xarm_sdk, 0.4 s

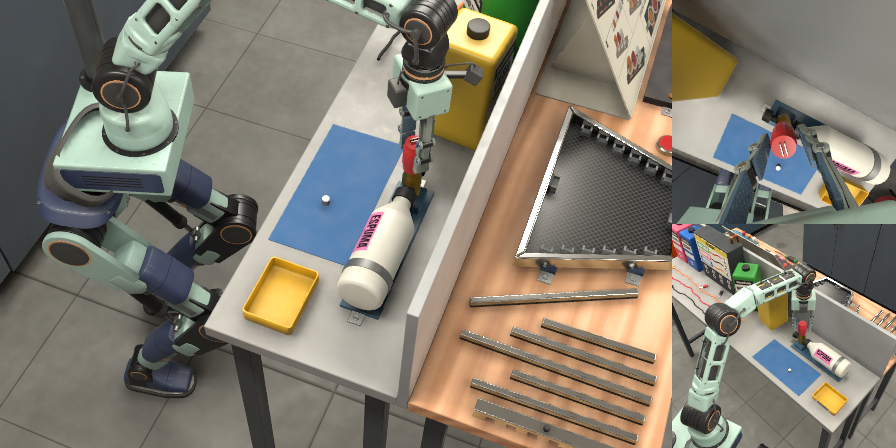R 563 -158 149, -1 -2 -100, 41 -91 1, 48. Base. Camera 515 -1156 1278, -5 59 -80, 100 8 -1
arm.set_servo_cartesian([563.1, -158.2, 149.4, 179.4, 0.8, 24.3])
arm.set_gripper_position(297)
base.move(0.0, 0.0, 0.0)

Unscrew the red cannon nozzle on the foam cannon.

arm.set_servo_cartesian([562.7, -158.1, 149.4, 179.1, 0.2, -9.3])
base.move(-0.1, 0.0, 0.0)
